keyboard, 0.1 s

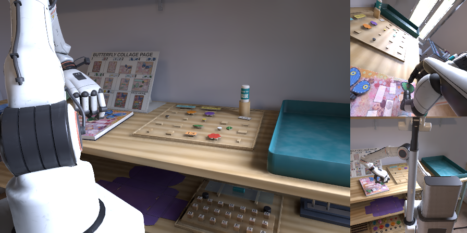R -319 300 924, 0 100 0, 79 0 -61, 16, tips 24 40 155, 25 90 157, 9 64 89, -14 60 80, -31 59 72. Base. Camera 353, -1 31 95, 100 4 0

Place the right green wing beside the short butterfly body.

> a20 f4 w5 q1 x16
